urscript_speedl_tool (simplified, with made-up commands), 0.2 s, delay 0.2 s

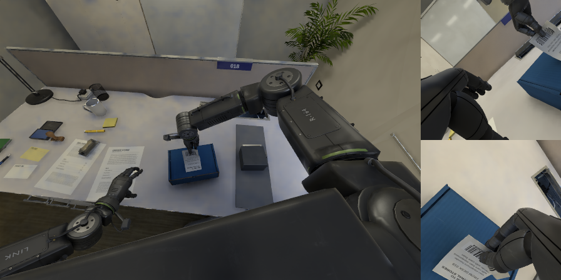R -92 566 315, 6 90 -42, -10 43 90, 0, tips 12 32 104, 16 40 105, 4 42 104, -11 38 102, -23 67 92. L -285 549 164, 6 91 42, -12 42 -90, 81, tips 13 9 103, 18 -86 105, 3 -88 105, -10 -89 102, -23 -86 87. Base. Camera 1460, 0 83 55, 100 0 0

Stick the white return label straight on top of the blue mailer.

right: speedl(in_tool([-0.001, 0.004, 0.002, 0.00, 0.00, 0.00]), a=5)
right: rq_move(255)
right: set_thumb([0.000, 0.000, 0.000])
right: set_index([0.000, 0.000, 0.000])
right: set_middle([0.000, 0.000, 0.000])
right: set_ring([0.000, 0.000, 0.000])
right: set_little([0.000, 0.000, 0.000])
left: speedl(in_tool([0.000, 0.000, 0.000, 0.00, 0.00, 0.00]), a=5)
left: rq_move(0)
left: set_thumb([0.000, 0.000, 0.000])
left: set_index([0.000, 0.000, 0.000])
left: set_middle([0.000, 0.000, 0.000])
left: set_ring([0.000, 0.000, 0.000])
left: set_little([0.000, 0.000, 0.000])
set_base([0.000, 0.000, 0.00])
